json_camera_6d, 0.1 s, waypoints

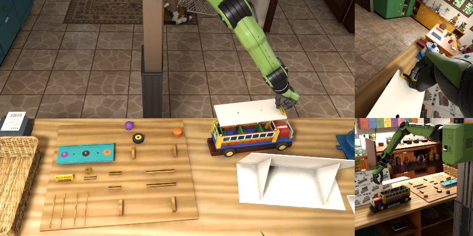R 428 -52 1379, -11 63 77, 98 -8 20, 9, tips 14 36 124, 24 59 125, 5 61 126, -10 43 56. Base. Camera 1172, 4 -70 -72
{"arm": {"position": [0.428, -0.052, 1.379], "rotation": [-0.186, -0.777, 0.602, 0.977, -0.078, 0.200], "gripper": 0.009, "thumb": [0.014, 0.036, 0.124], "index": [0.024, 0.059, 0.125], "middle": [0.005, 0.061, 0.126], "ring": [-0.010, 0.043, 0.056]}, "base": [0.000, 0.000, 0.000]}

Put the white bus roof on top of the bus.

{"arm": {"position": [0.429, -0.051, 1.380], "rotation": [-0.188, -0.774, 0.605, 0.975, -0.075, 0.208], "gripper": 0.000, "thumb": [0.016, 0.060, 0.114], "index": [0.022, 0.050, 0.122], "middle": [0.005, 0.046, 0.118], "ring": [-0.010, 0.043, 0.056]}, "base": [0.000, 0.000, 0.000]}
